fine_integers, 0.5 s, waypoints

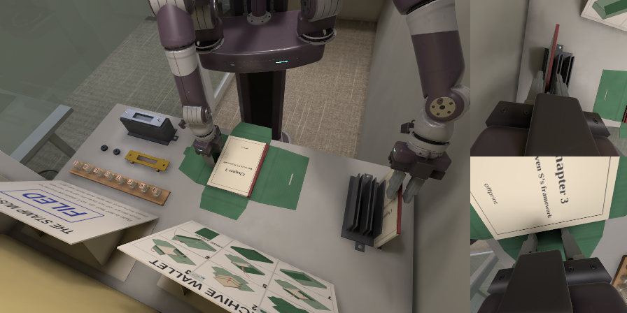R 410 -170 14, 1 4 -100, 94 -33 -1, 50. L 618 314 146, 42 -14 -90, -33 -95 0, 24. Base. Camera 873 -5 722, -54 -11 -83, -3 99 -11
41020,-16959,1429,-25375,-18007,-495,4975,61795,31437,14612,29509,-4953,6851,2427,0,0,0

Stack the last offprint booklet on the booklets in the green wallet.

41057,-16982,1398,-25318,-17977,-484,4975,62407,31057,13412,29436,-4973,6855,2427,18,-26,3
